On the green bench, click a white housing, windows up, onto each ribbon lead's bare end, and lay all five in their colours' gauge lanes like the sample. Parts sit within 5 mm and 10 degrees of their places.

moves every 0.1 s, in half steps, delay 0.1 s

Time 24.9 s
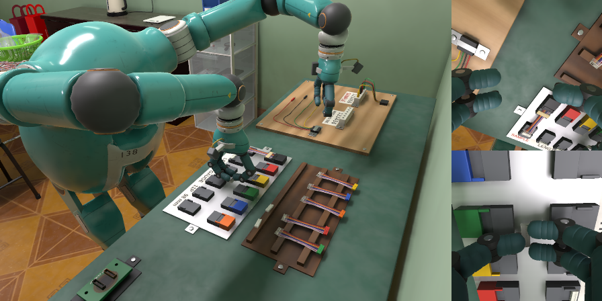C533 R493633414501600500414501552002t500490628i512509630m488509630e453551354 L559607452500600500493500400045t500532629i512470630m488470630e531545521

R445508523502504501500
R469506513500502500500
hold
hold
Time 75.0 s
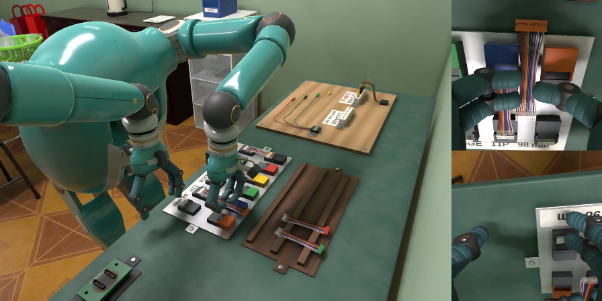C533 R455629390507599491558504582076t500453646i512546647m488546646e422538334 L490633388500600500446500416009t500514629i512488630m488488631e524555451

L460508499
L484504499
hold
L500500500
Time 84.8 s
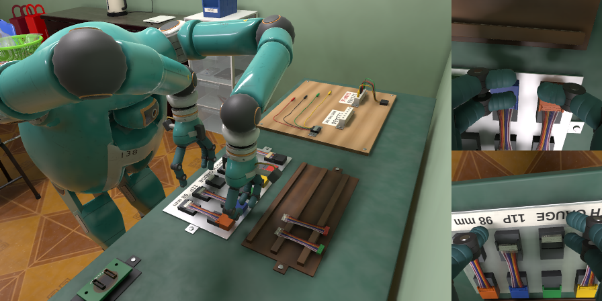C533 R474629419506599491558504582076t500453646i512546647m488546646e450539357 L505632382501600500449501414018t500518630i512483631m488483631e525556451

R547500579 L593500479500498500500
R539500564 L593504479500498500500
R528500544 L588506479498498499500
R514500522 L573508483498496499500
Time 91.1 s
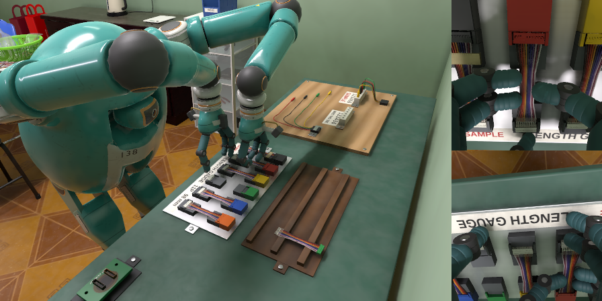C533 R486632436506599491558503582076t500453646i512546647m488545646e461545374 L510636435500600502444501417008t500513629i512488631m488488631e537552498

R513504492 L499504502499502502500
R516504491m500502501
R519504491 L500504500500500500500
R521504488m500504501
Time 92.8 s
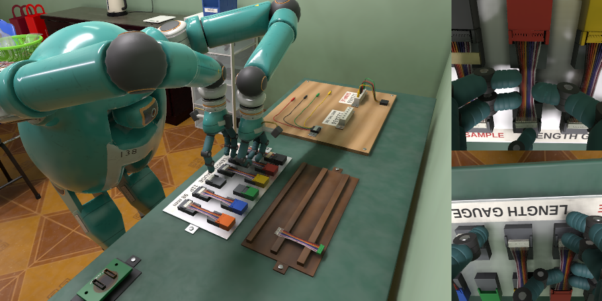C533 R488631435505600493554503584075t500453646i512546647m488543647e461545373 L510636435500600501444501417008t500513629i512487630m488488631e537553498

R497502505
R493502507m500513499 L501498498
R494502505m500507499
R495502504m500503499
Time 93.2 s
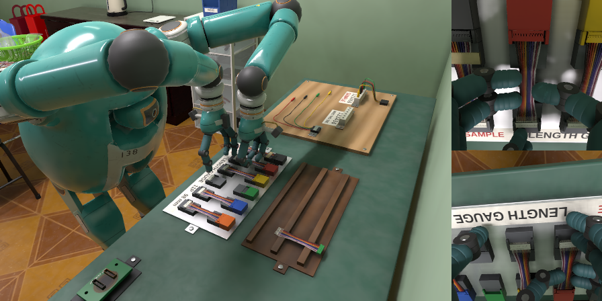C533 R487632435507599492557503582080t500453646i512546647m488554647e461544374 L510636435500600501444501417008t500513629i512488630m488488631e537553498

R499502502m500501499
Rm500498500
Rm500497500
Rm500496500
Rm500494500
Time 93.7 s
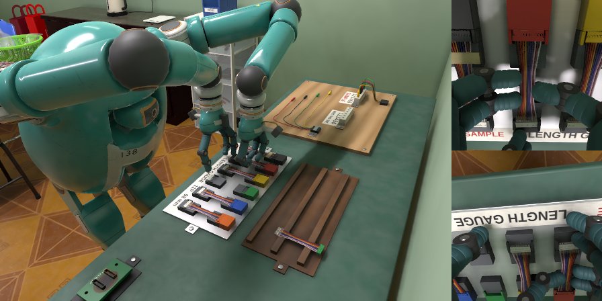C533 R486632436507599491558503582080t500453646i512546647m488553646e462544375 L510636435500600501444501417008t500513629i512488630m488488631e537553499

R504502498m500494500
R508502496m500494500
R509502494m500495500
R510502492m500496501
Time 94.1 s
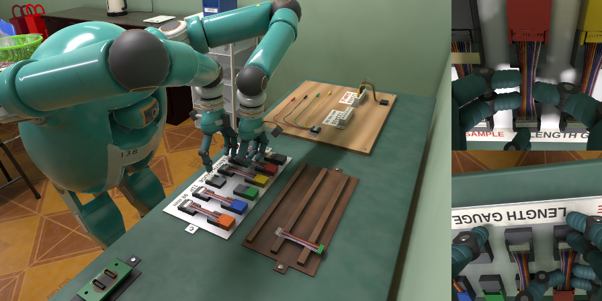C533 R487632435507599491558503582077t500453646i512546647m488548646e462545375 L510636435500600501444501417008t500513629i512488630m488488631e537553499

R511500491m500496501 L501504498
R514500488
R518502485 L503504500
R520502485
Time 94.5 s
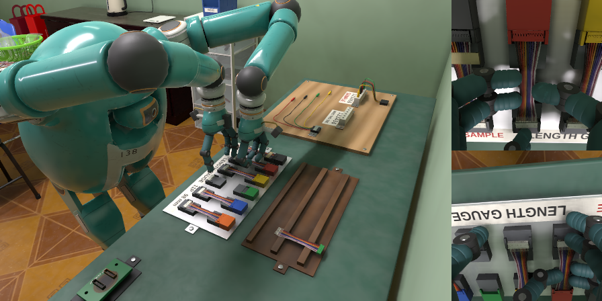C533 R488632435506600492556503583076t500453646i512546647m488546646e461545374 L510636435500600501444501417008t500513629i512488630m488488631e537553498

R523502482
R524502480
hold
R523502482
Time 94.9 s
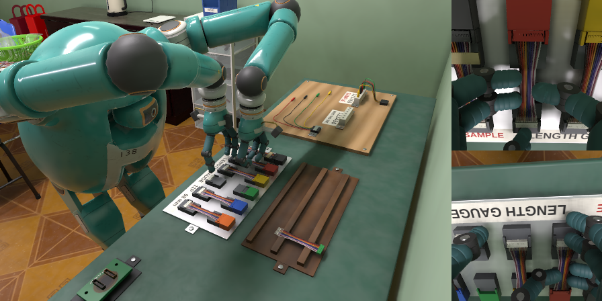C533 R488632435505600493554503584076t500453646i512546647m488546646e461546373 L510636435500600501444501417008t500513629i512488630m488488631e537553498

hold
hold
R510502490 L501502498
R497502498 L501500498t500498500m500501500
R490500503 Lt500499500i500501500
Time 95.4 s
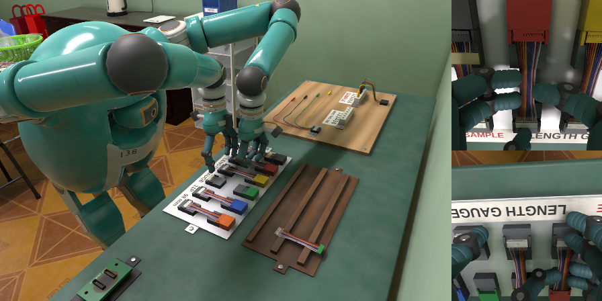C533 R488632435506600493554503584076t500453646i512546647m488546646e461546373 L510636435500600501444501417008t500513629i512488630m488488631e537553498

R487500508m500497501 L503498500t500501500i500499500m500499500
R486496510e501488513 Lt500503500i500498500m500498500
R488490504 Lt500504500i500496500m500496500
R484486489m500501500 L500492500t500504500m500495500
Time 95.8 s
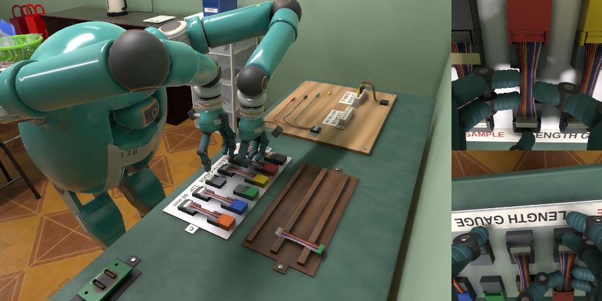C533 R486631436506599491557503582075t500453646i512546647m488544647e462544375 L510636435500600501444501417010t500514629i512487631m488488631e537553499

R476486471m500502499 L502484494i500497500
R465492449 L507482469
R455498435 L515482437
R452500430e457484436 L522488413
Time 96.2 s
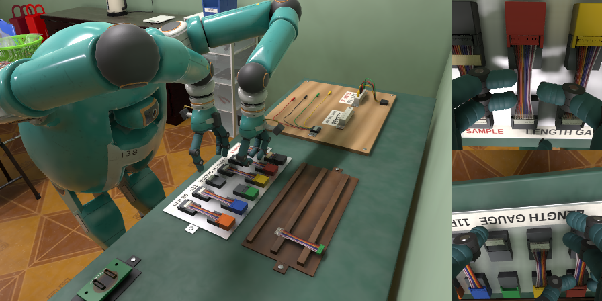C533 R480629430507599491558503582076t500453646i512546647m488545647e458541368 L511633432500600501444501417017t500518629i512483631m488483631e537552497

R455500435 L526494403
R463500448 L527498402e489504419
R474502464 L528500400
R487500481 L528500397
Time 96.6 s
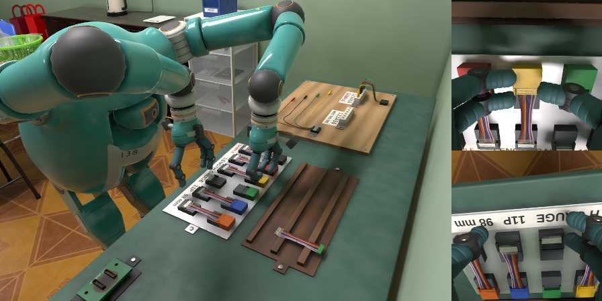C533 R471629416507599491558503582076t500453646i512546647m488546646e449539356 L516632412500600502444501417018t500518629i512483631m488483631e536553480

L526502401
L528500400
L528500400496500499500
R500500500 L528504400
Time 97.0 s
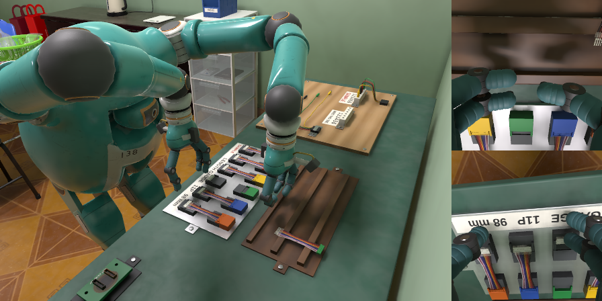C533 R469629414506599491558504582076t500453646i512546647m488546646e447539353 L523632389499600502444501417018t500518629i512483631m488483631e530557461

L528506405
L522508420
L517510441
L512506469
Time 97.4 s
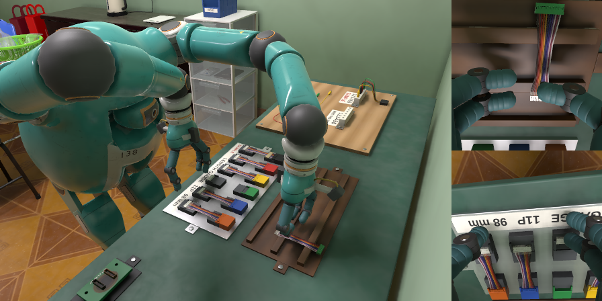C533 R469629414506599491558504582076t500453646i512546647m488546646e447539353 L528633369499600500444500417018t500518629i512483631m488483631e518564442

L505502489
hold
hold
L502506501
